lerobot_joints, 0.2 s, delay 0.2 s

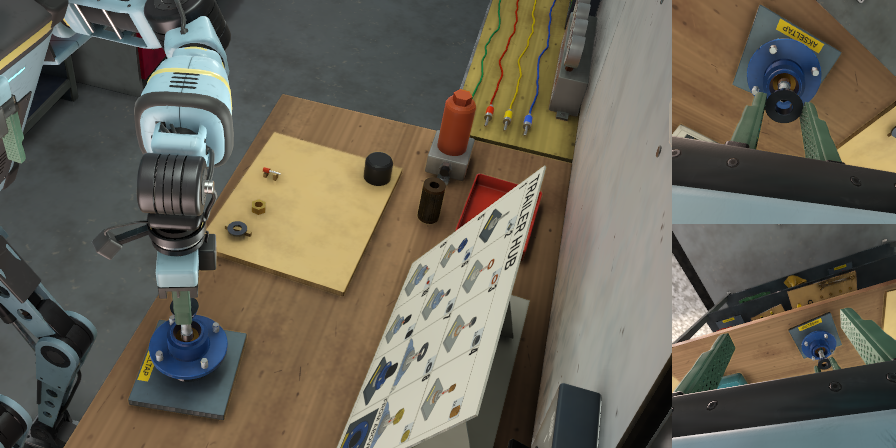R joints 150 43 -79 127 -47 100 -88, 286 -156 331, 0 0 -100, 0 100 0, 110. L joints 130 -7 -103 66 110 -84 97, 506 -96 155, 0 0 -100, -45 89 0, 36. Torso joints 424. Base. Camera 889 -693 992, -21 68 -70, 93 36 7
{"right_j1.pos": 150.2, "right_j2.pos": 42.5, "right_j3.pos": -78.7, "right_j4.pos": 127.4, "right_j5.pos": -47.2, "right_j6.pos": 100.0, "right_j7.pos": -88.5, "right_grip.pos": 100, "left_j1.pos": 130.2, "left_j2.pos": -7.0, "left_j3.pos": -102.6, "left_j4.pos": 66.1, "left_j5.pos": 109.9, "left_j6.pos": -83.6, "left_j7.pos": 96.7, "left_grip.pos": 33, "t1.pos": 424.0, "forward.pos": 0.0, "left.pos": 0.0, "turn_left.pos": 0.0}

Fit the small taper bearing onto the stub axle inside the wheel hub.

{"right_j1.pos": 150.2, "right_j2.pos": 42.5, "right_j3.pos": -78.6, "right_j4.pos": 127.4, "right_j5.pos": -47.2, "right_j6.pos": 100.0, "right_j7.pos": -88.5, "right_grip.pos": 100, "left_j1.pos": 129.2, "left_j2.pos": -6.9, "left_j3.pos": -103.0, "left_j4.pos": 66.4, "left_j5.pos": 109.1, "left_j6.pos": -82.7, "left_j7.pos": 97.0, "left_grip.pos": 26, "t1.pos": 424.0, "forward.pos": 0.0, "left.pos": 0.1, "turn_left.pos": 0.0}
